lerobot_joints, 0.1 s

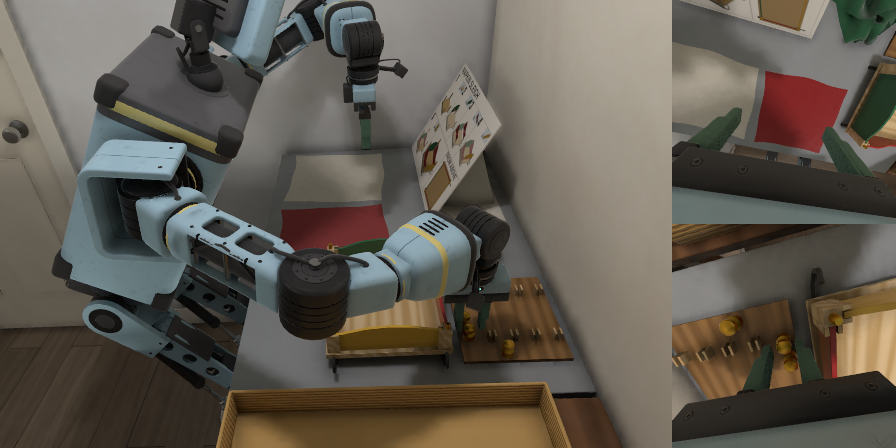R joints 113 41 -89 77 -95 85 -53, 605 -290 808, 0 0 -100, -100 1 0, 30. L joints 146 35 -95 112 112 -91 75, 437 130 1010, -1 1 -100, -1 -100 -1, 110. Torso joints 353. Base. Camera 408 -961 1527, -4 81 -58, 100 0 -7
{"right_j1.pos": 113.3, "right_j2.pos": 40.8, "right_j3.pos": -89.4, "right_j4.pos": 77.1, "right_j5.pos": -94.7, "right_j6.pos": 84.7, "right_j7.pos": -52.7, "right_grip.pos": 28, "left_j1.pos": 145.5, "left_j2.pos": 35.2, "left_j3.pos": -95.3, "left_j4.pos": 112.0, "left_j5.pos": 112.2, "left_j6.pos": -91.4, "left_j7.pos": 75.5, "left_grip.pos": 100, "t1.pos": 352.9, "forward.pos": 0.0, "left.pos": 0.0, "turn_left.pos": 0.0}

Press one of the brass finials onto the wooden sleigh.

{"right_j1.pos": 111.9, "right_j2.pos": 40.6, "right_j3.pos": -89.7, "right_j4.pos": 76.7, "right_j5.pos": -95.5, "right_j6.pos": 83.3, "right_j7.pos": -52.8, "right_grip.pos": 28, "left_j1.pos": 145.5, "left_j2.pos": 35.2, "left_j3.pos": -95.3, "left_j4.pos": 112.0, "left_j5.pos": 112.2, "left_j6.pos": -91.4, "left_j7.pos": 75.5, "left_grip.pos": 100, "t1.pos": 352.9, "forward.pos": 0.0, "left.pos": 0.0, "turn_left.pos": 0.0}
